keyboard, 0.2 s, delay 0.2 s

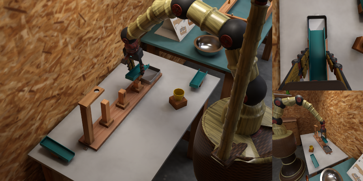R 2 1278 1534, 14 96 22, 86 -1 -51, 49. Base. Camera 1415, 0 68 73, 100 0 0

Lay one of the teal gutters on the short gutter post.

> f2 s1 x9
